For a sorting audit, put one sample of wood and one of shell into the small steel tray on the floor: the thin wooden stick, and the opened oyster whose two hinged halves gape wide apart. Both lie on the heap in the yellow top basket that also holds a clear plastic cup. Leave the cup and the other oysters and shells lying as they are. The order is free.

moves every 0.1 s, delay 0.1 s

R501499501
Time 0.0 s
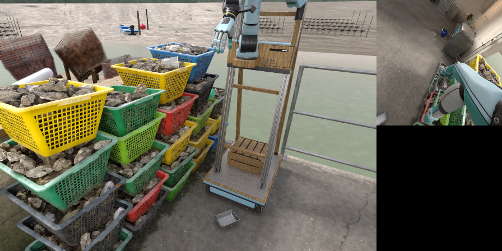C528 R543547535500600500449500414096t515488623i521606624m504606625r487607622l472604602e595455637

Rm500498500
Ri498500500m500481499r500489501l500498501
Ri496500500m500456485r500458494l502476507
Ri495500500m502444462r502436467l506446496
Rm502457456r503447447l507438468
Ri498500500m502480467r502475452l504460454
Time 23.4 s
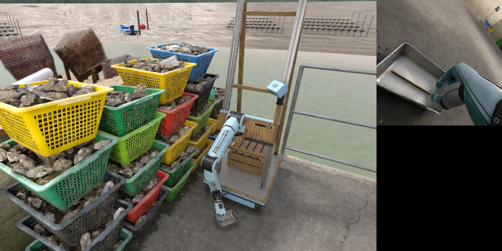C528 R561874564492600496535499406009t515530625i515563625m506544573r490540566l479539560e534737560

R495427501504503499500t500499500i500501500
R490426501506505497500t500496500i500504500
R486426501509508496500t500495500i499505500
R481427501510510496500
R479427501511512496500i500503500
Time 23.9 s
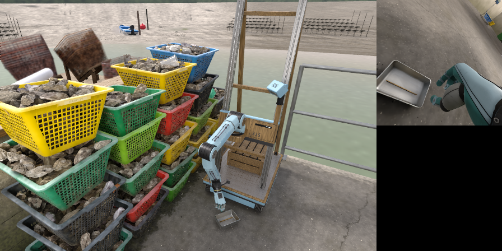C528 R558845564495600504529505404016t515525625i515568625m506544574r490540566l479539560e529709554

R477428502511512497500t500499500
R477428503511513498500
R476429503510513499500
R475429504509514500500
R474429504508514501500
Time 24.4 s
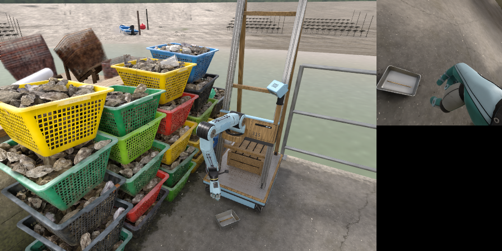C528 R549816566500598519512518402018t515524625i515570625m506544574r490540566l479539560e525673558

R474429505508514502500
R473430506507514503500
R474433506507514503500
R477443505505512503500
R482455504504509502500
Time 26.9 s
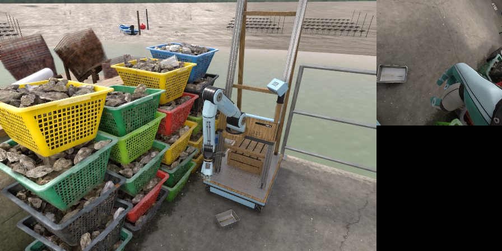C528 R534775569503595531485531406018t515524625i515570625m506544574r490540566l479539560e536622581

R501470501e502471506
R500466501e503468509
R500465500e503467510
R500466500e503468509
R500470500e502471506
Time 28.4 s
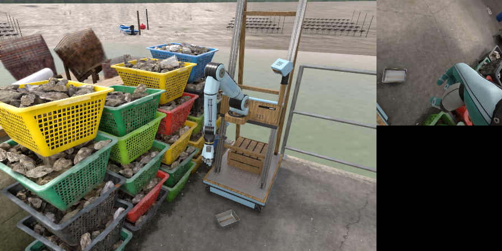C528 R534740569503595531485531406018t515524625i515570625m506544574r490540566l479539560e538587589

R500473501e501474504
R501471501e501472505
R501471500e501473505
R501471500e501473505
R500472500e501474504
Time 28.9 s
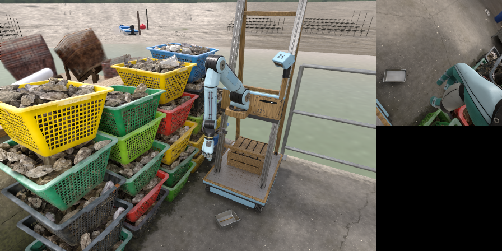C528 R534729569503595531485531406018t515524625i515570625m506544574r490540566l479539560e538577590

R500471501e502473505
R500471501e502473505
R501471501e501473505
R501471500e501473505
R501472500e501474504
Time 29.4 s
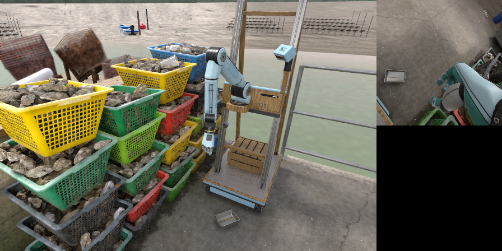C528 R534717569503595531485531406018t515524625i515570625m506544574r490540566l479539560e539566592

R500471500e501473505
R500471501e501473505
R500470501e501472505
R501471500e501473504
R501471500e501473504
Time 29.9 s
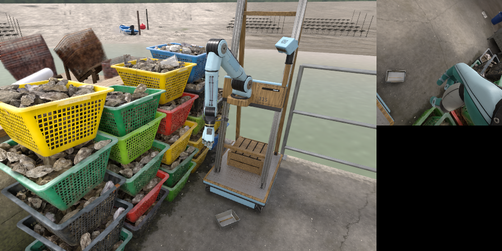C528 R534706569503595531485531406018t515524625i515570625m506544574r490540566l479539560e540554594

R501471500e501472505
R501472501e501473504
R501471500e501473505
R501471500e501473505
R500471500e501473505
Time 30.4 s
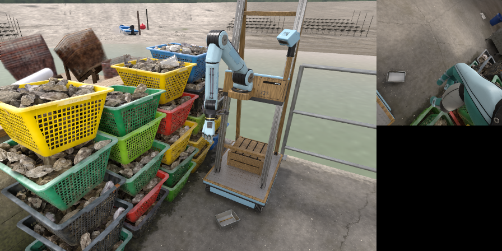C528 R534695569503595531485531406018t515524625i515570625m506544574r490540566l479539560e540543596

R500471500e501473504
R500473501e501474503
R501475501e500476502
R501478501e499479500
R501482500e500483500
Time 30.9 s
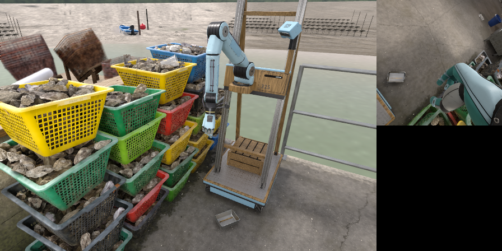C528 R534684569503595531485531406018t515524625i515570625m506544574r490540566l479539560e540533598

R500486499e500488501
Re500493501
hold
R501497501
hold
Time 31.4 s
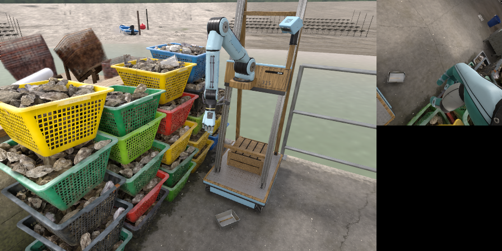C528 R534679569503595531485531406018t515524625i515570625m506544574r490540566l479539560e540528598

hold
Rt500499500i500501500m500499501
Rt500493501i501509502m499501507
Rt500480502i502521502m498509530
Rt500471500i505529500m498536547
Rt500471497i506525497m500558542
Ri506516497m501546523
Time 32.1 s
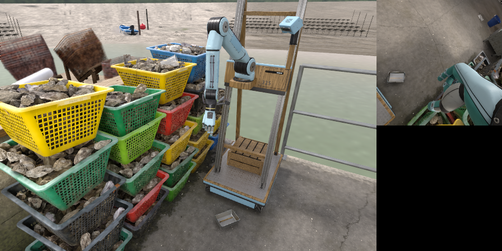C528 R534679569503595531485531406050t515506627i517590628m505552604r490540566l479539560e540528598

Rm502529503
Rm501513499
hold
R500497500t500506501i500496501m500497500
R497487501501503501500t500510501i500492501m500491500
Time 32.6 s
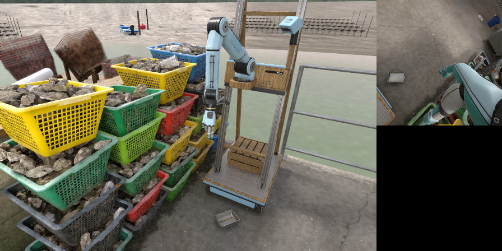C528 R534679569503595531485531406096t515488623i523606624m506605625r490540566l479539560e540528598

R493473502502506501500t500513501i500490501m500488500
R488456504504511502500t500512500i500490500m500489500
R484443505505514503500t500511500i500490500m500489500
R480435506505516504500t500511500i500489500m500488500
R478432507504517504500t500511500i501489500m500488500
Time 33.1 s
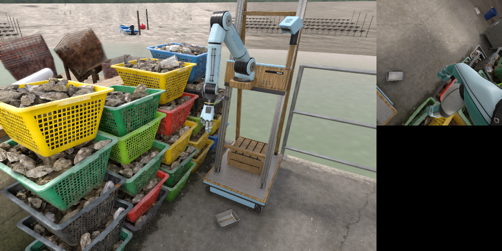C528 R531667570504594534476534409071t515504624i523592625m506590625r490540566l479539560e546519604

R476432508504518504500t500512500i501489500m500489500
R475432509503518504500t500504500i500489500m500495500
R474432510502519504500t500503500i500495500m501495500
R473433511501519505500t500502500i500496500
R472433512501519505500t500503500
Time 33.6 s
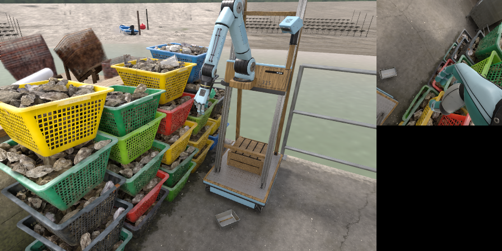C528 R521640573508593537452536420045t515516624i524575626m506576625r490540566l479539560e562503618

R471434513500519505500t500502500i500497500m500499500
R470434514500519505500t501506499i499496499m499497499r500500498l500501498
R469435516499519505500t500501500i499500500m499500500r500500501l500501500
R469436516499519506500i500501500m500501500r500500501
R468437518499519507500r500500501l500500501
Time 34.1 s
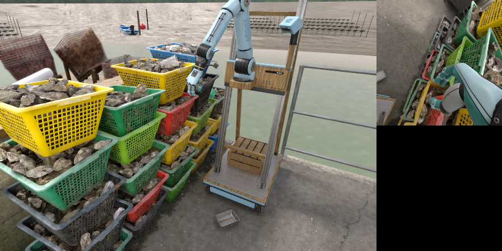C528 R509614578511593534430532436036t515521624i523572625m506572625r490540565l478539559e575495630

R466439519499520507500
R464440521499520508500
R462442522499521508500
R461445525500521509500
R458448527500522510500
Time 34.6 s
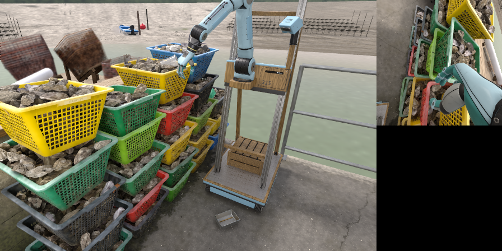C528 R495589586511595529412523458039t515520624i524574625m506574625r490540566l478540560e580492638

R456453529501523510500
R454458531501523510500
R453464533501523510500
R452469535502522510500
R451474536502522511500
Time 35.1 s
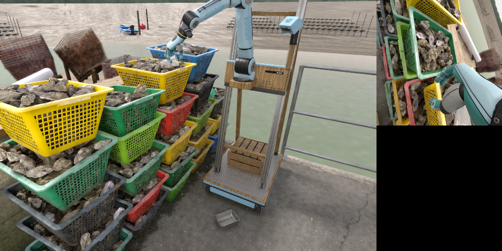C528 R476571597507596527401511488039t515520624i524574625m506574625r490540566l478540560e579492638

R450480536503522511500
R449484537503522511500e473511482
R449487537504522511500e469513480
R449490538504522511500
R450492538504522512500
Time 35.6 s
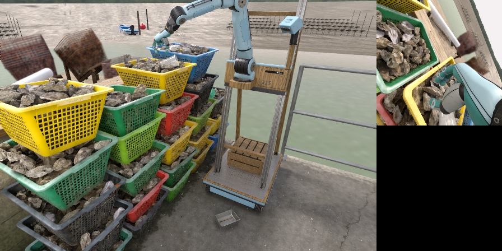C528 R455562612502596529402496519039t515520624i524574625m506574625r490540566l478540560e569496631

R450495539505521512500
R450496538505520513500
R450498539505520514500
R450499539505519515500
R450500540506519516500
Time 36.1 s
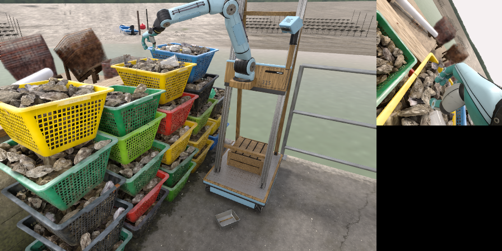C528 R434560628496594535414479546039t515520624i524574625m506574625r490540566l478540560e555505622

R450500541506518516500
R451502541506518517500
R451502541506516518500
R452504541507515519500
R452504541507514520500
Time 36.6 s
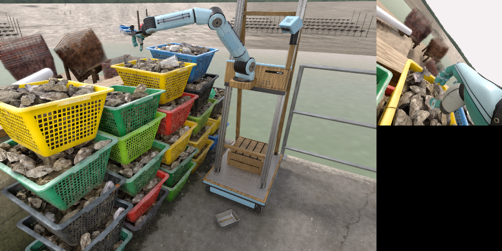C528 R413561645486588545436457564039t515520624i524574625m506574625r490540566l478540560e536519615

R454504541507512520500
R460503536507510517500
R469502528506507514500
R481501517504505509500
hold
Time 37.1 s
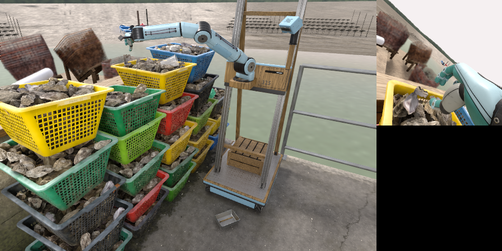C528 R395563661473578556460438568039t515520624i524574625m506574625r490540566l478540560e518538615

hold
hold
hold
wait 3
R503497501
hold
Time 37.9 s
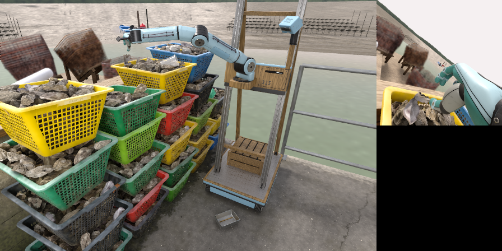C528 R392563663471576558464435567039t515520624i524574625m506574625r490540566l478540560e515542616

hold
hold
R498508506e497503504
R494519513500500501500e493507506
R490530521
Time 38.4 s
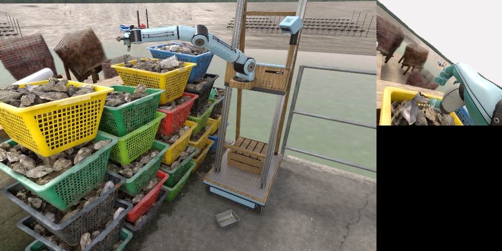C528 R392564664471576558464435567039t515520624i524574625m506574625r490540566l478540560e515542616

R488535525500500502500
R489534525
R490530523
R492525520
R493520517
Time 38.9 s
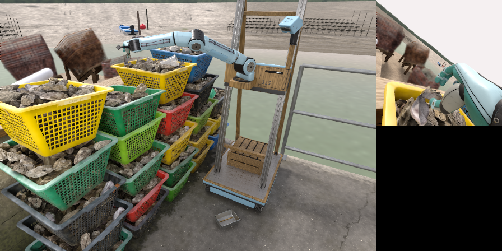C528 R387577673470576558465435567039t515520624i524574625m506574625r490540566l478540560e510548619

R496513511
hold
hold
Rt500501500i500498500m500499500
Rt500505500i500495500m500496500
hold
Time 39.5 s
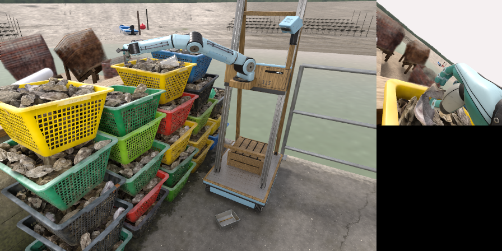C528 R385582677470576558465435567039t515520624i524573625m506574625r490540566l478540560e508551621

Ri500495500m500496500
Rt500503500i500495500m500496500
Rt500503500i500495500m500496500
Rt500503500i500495500m500496500
Rt500504500i500501500m500496500
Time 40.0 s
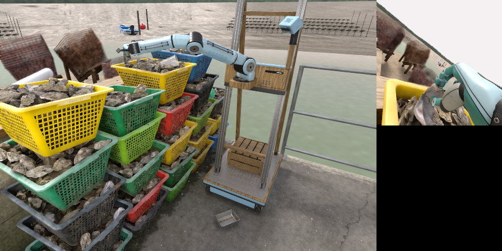C528 R385582677470576558465435567027t515525624i524566626m506568625r490540566l478540560e508551621

Rt500504500m500496500
Rt500499500i500498499m499500500
Rt501506498i499493498m500496498r500500499l501500499
Rt501514496i499489498m500492497r500500497l501500497
R502497500t502521493i498488497m500490496
R503490500t502520494r500500497
R506481500i498488497r500500497l501500498
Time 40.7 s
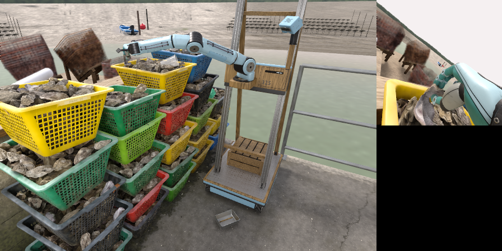C528 R385582677470576558465435567020t515529624i524564625m506564625r490540563l479540557e508551621

R511471500l501500498
R516463499r500500497l500500498
R523457498r500500497l500500498
R529454497
R533453496r500501497l500501498
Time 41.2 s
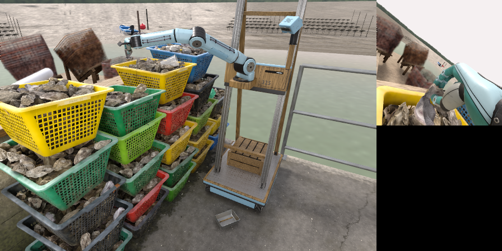C528 R390570676470576558465435567020t515529624i524564626m506564625r490540559l479540554e512544620

R534455497
R530462497
R524470498r499501499l500501499
R515481499
hold
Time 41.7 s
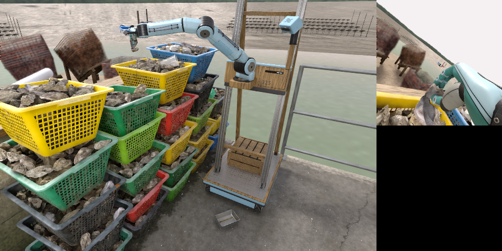C528 R401554675470576558465435567020t515529624i524563626m506564625r490541557l478541552e524530617

R504496500i499489496r500501499l500501499
hold
hold
hold
R513496493501502498500
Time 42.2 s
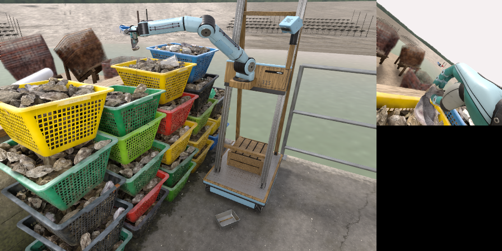C528 R402553674470576558465435567020t515529624i524563625m506564625r490542556l478542551e525529617

R525494484502504496500
R541490472504506494500e526485483
R551488466505508492500
R557488462505509491500
R560489460505510491500
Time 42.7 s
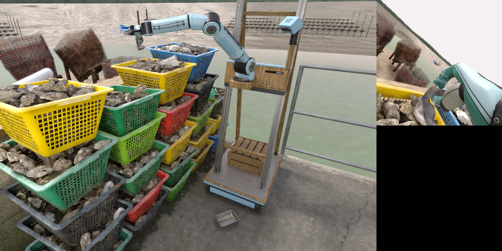C528 R415551666479575563465434567020t515529624i524563625m506564625r490542556l478542551e532525612

R561491460504510491500
R562492459504510490500
R562494460503510490500
R562495460503509490500
R562497460502509490500e534487489
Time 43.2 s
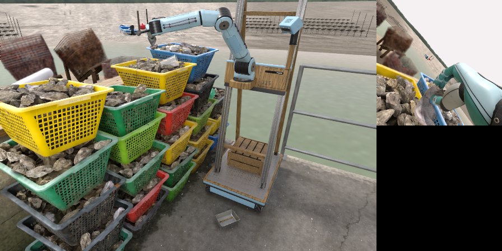C528 R439548649497573568465435568020t515529624i524563625m506564625r490542556l478542551e547519603

R562499461501508490500
R562502461500508490500
R562504461499508491500
R561507461499508491500
R561511462498508491500
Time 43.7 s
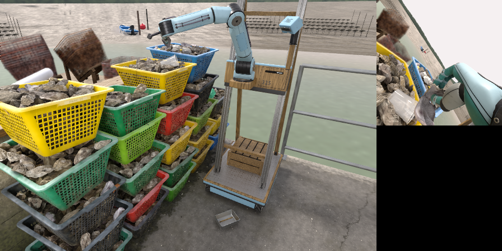C528 R464549633513572569465439571020t515529624i524563625m506564625r490542556l478542551e561514599

R560515463498508491500
R559519463497508491500
R558525465497508493500
R556531466497508494500
R553538468497509496500t503520494i498489496m499492498r500501500e517504489
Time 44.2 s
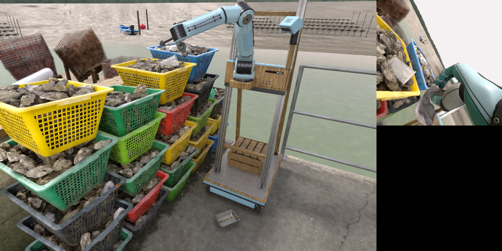C528 R488556618528571564466445576020t515529624i524563625m506564625r490542556l478542551e573512596

R549544470498509497500e513508486
R546549472498510498500
R544552474498510500500
R542554475498510501500
R540555477499511502500
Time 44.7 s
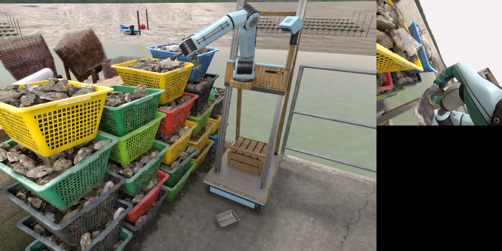C528 R508575605537572558474448581020t516529624i524563625m506564626r490543556l478542551e579515590

R538556478500511503500
R537558479500512504500
R536559480501512505500
R535560481501513505500
R534560482501513506500
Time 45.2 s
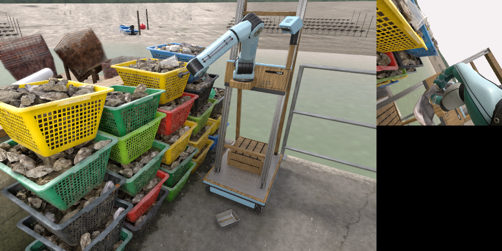C528 R523599596542574552490446584020t516529624i524564625m506564626r490543556l478542551e582525578

R533561482501513506500
R533561482502514506500e503538473
R532562482502514506500e500541474
R531562483502514506500
R531562484502514507500
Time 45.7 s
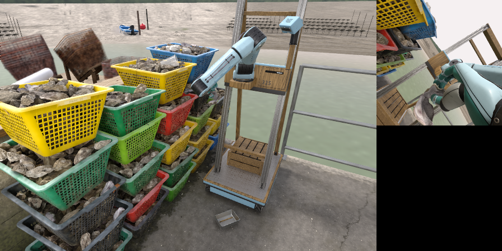C528 R536625588545576547510444582020t516529624i524564625m506564626r490543556l478542551e584541566

R531562484502514507500
R531563484503514507500
R530563484503514507500
R529564484502513507500t501519494i498488496
R528564485502513507500
